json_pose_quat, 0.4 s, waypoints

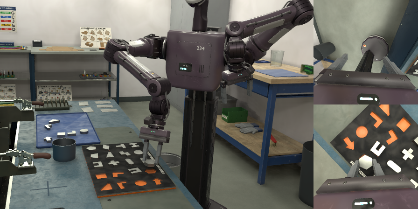R 550 -28 57, 34 0 -94, 2 -100 1, 40. L 267 237 281, -25 8 -96, 64 -73 -23, 110. Base. Camera 1763 435 621, -91 -34 -26, -36 93 4
{"right": {"position": [0.550, -0.028, 0.057], "rotation": [0.001, 0.985, 0.009, 0.173], "gripper": 0.040}, "left": {"position": [0.267, 0.237, 0.281], "rotation": [0.084, -0.925, -0.357, 0.104], "gripper": 0.110}, "base": [0.000, 0.000, 0.000]}

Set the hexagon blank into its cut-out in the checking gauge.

{"right": {"position": [0.551, -0.021, 0.044], "rotation": [0.000, 0.984, 0.012, 0.176], "gripper": 0.030}, "left": {"position": [0.267, 0.236, 0.281], "rotation": [0.082, -0.927, -0.351, 0.100]}}
